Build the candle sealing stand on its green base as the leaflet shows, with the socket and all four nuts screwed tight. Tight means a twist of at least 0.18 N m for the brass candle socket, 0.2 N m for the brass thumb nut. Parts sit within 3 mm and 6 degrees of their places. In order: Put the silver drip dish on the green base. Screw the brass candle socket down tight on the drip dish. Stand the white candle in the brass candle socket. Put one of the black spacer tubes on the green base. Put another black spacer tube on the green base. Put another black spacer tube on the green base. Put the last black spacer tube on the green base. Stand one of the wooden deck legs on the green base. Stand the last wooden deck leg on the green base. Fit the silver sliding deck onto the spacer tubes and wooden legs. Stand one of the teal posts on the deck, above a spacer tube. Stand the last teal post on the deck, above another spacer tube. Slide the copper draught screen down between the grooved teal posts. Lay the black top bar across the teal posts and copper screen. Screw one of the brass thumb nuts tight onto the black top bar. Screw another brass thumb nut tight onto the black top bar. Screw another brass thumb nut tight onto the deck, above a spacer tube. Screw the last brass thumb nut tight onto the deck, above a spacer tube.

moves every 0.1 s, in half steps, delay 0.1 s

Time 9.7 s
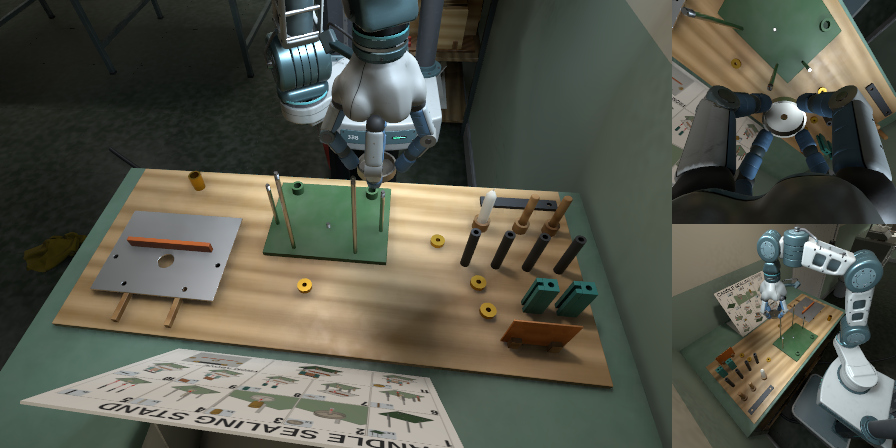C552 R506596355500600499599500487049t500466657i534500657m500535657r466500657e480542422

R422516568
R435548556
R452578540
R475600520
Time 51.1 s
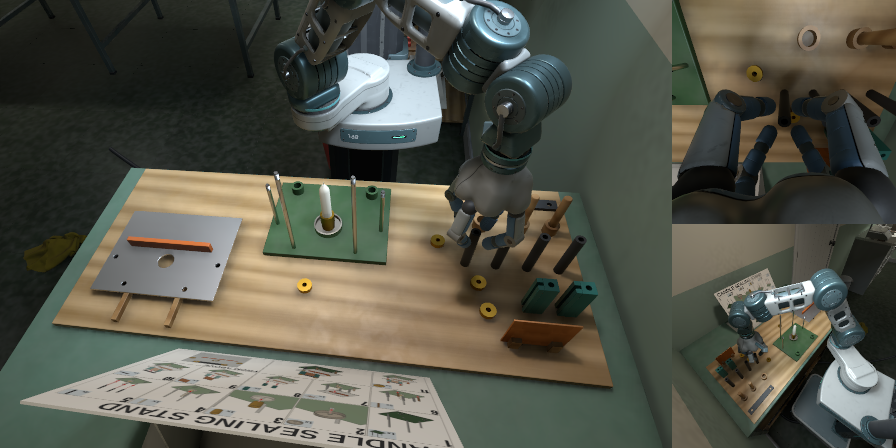C552 R550635349500600500561500421034t500473657i526500657m500526657r474500657e506552403

hold
Rt500505500i495500500m500496500r505500500
Rt500505500i495500500m500496500r505500500
Rt500505500i495500500m500496500r505500500
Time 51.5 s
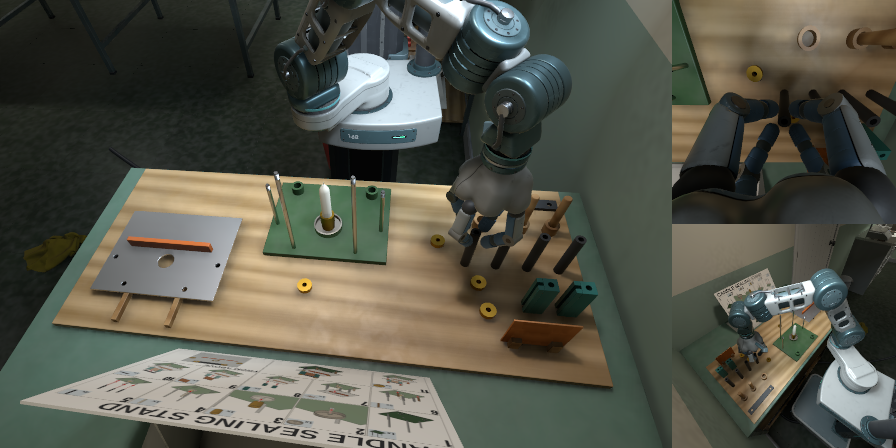C552 R550635349500600500561500421024t500479658i521500658m500522657r479500657e506552403

Rt500505500i495500500m500496500r505500500
Rt500505500i495500500m500496500r505500500
Rt500505500i495500500m500496500r505500500
Rt500501500i500500499m500496501r500500499
Rt500503498i494500497m500496498r505500497
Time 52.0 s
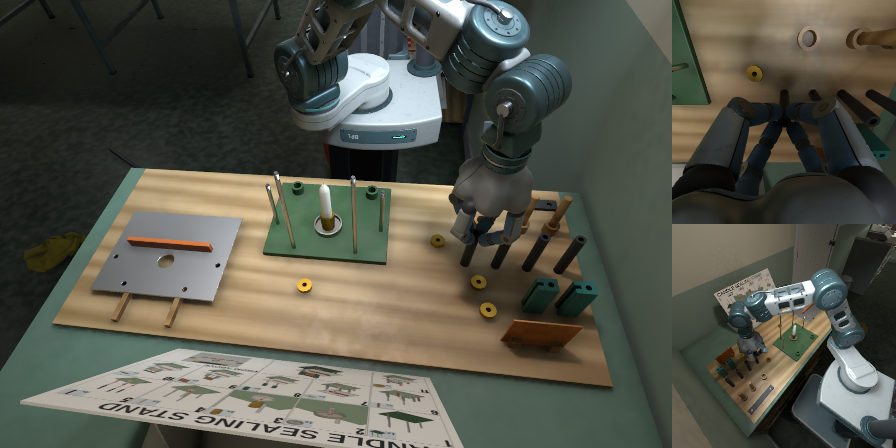C552 R550635349500600500561500421014t500484658i517500659m500518658r483500658e506552403

Rt500508495i487500493m500489494r512500493
Rt500512493i481500490m500484490r519500490
Rt500512494i481500490m500483490r519500490
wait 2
R500474500
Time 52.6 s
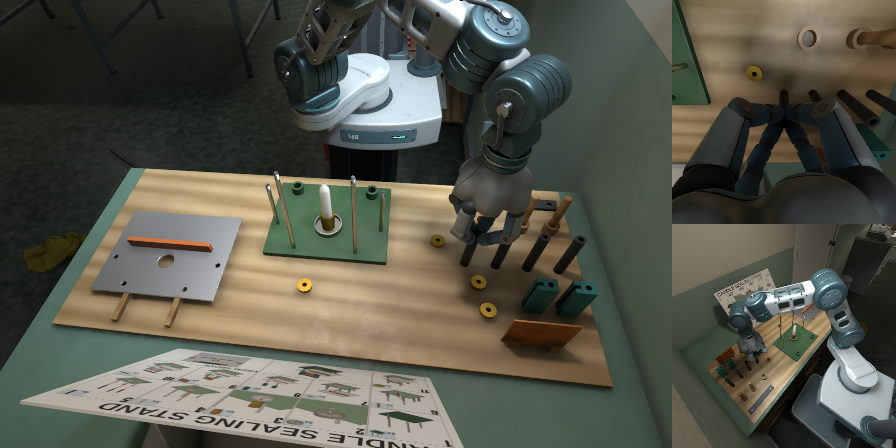C552 R550635349500600500561500421012t500486657i515500657m500516657r485500657e506552403

R496448498
R483424491
R462418483
R439422473
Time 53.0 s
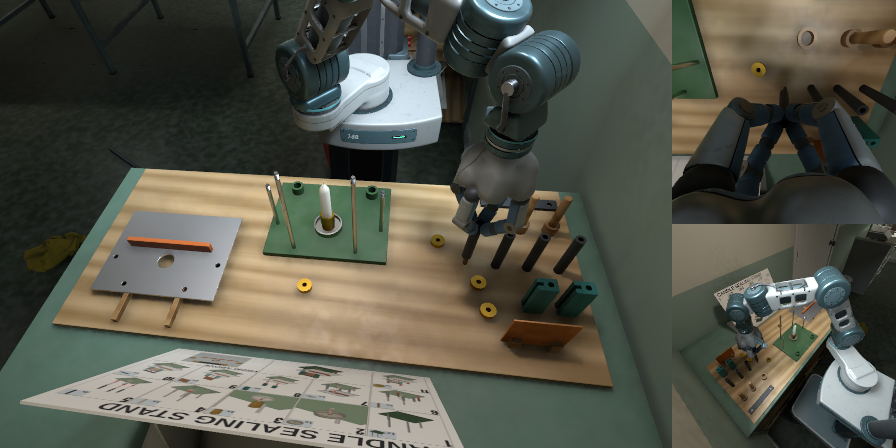C552 R549626349500600500561500421012t500486657i515500657m500517657r485500657e504550405

R425432467
R416438466
R413438469
R410438477
